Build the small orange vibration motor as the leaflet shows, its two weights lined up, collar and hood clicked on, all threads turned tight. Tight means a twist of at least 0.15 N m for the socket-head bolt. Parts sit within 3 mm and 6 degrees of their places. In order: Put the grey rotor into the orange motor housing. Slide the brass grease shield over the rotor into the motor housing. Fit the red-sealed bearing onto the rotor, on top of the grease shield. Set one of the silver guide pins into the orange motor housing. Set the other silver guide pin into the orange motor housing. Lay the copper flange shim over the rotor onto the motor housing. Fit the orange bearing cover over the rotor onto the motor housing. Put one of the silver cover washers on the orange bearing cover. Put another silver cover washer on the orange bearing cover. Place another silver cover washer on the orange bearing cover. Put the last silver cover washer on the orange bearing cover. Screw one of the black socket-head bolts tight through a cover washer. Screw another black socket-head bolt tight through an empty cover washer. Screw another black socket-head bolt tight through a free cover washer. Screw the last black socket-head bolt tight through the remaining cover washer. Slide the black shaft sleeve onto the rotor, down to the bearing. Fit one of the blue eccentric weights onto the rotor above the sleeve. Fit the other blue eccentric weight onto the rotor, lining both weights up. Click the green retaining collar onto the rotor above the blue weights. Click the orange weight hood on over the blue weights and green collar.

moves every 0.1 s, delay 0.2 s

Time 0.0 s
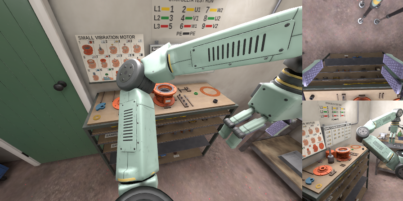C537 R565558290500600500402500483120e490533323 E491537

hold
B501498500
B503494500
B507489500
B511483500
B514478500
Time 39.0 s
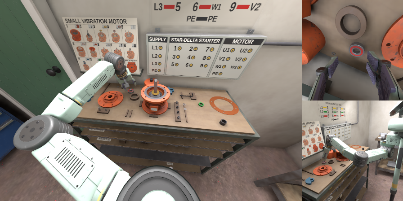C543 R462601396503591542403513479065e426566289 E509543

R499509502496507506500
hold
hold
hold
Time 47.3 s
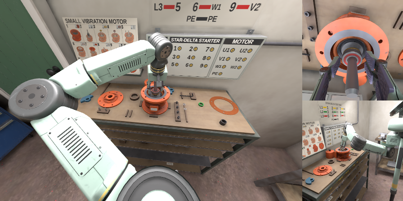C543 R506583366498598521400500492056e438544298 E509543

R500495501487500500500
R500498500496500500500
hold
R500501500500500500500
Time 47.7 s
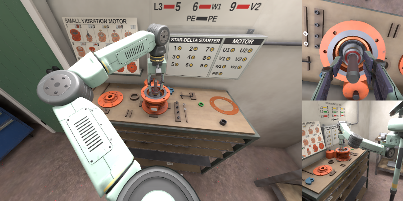C543 R506581366500600500400500492042e444543305 E509543

hold
hold
hold
R500504501
R500508501
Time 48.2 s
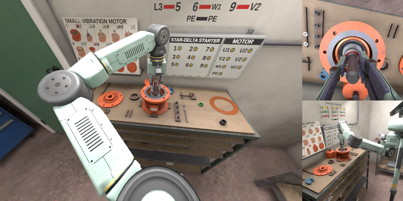C543 R506581366500600500400500492028e444543305 E509543

R500509500
R500509499
R500513500
R500517500
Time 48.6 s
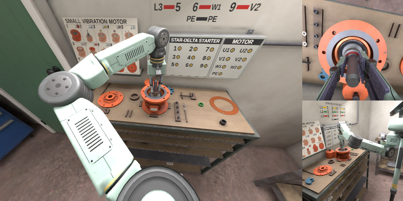C543 R506583367500600501400500492028e444544305 E509543

hold
hold
R500504500498500500505
R500488500
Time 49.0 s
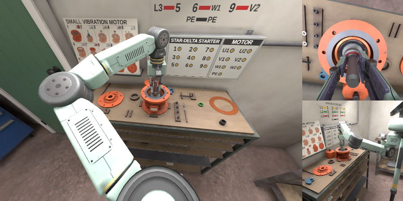C543 R506583367500600501400500492028e444545306 E509543

R500467499
R499449499
R495448498
R487456498500500500493
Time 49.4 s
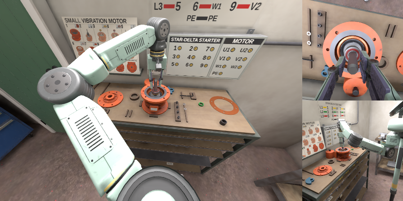C543 R506570366500600500400500492033e447539305 E509543

R470475495
R454492492e478500477
R446503491
R448507491
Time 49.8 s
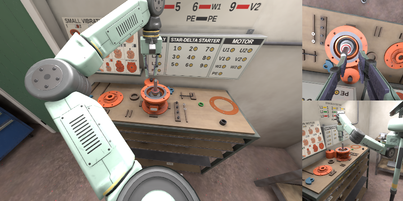C543 R494558364500600500400500492026e444535299 E509543

R449513492
R452520492
R454528492e477517475
R458532493e481507470
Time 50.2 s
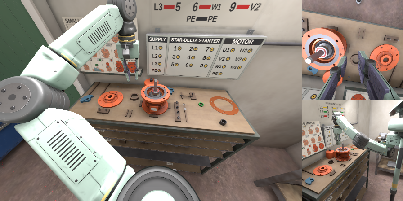C543 R472564360500600500400500492026e433542288 E509543

R459535493e483508471
R460535493
R460536493
R460536493
